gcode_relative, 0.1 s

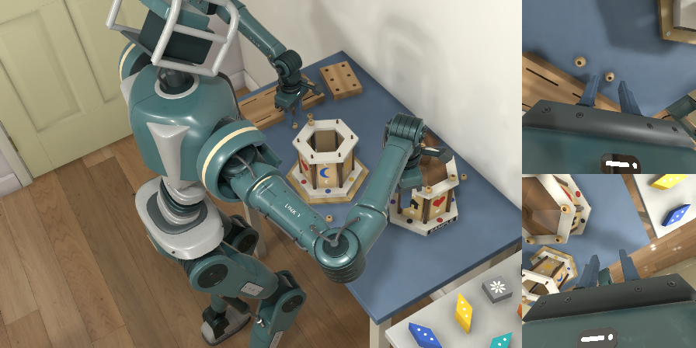R 340 -412 242, 0 0 -100, -42 -91 0, 36. L 401 138 43, 0 1 -100, -93 -36 0, 36. Base. Camera -323 -1111 1413, 28 61 -74, 84 -53 -12

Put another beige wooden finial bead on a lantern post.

T2 G91 G1 X-0.5 Y-0.9 Z-7.5
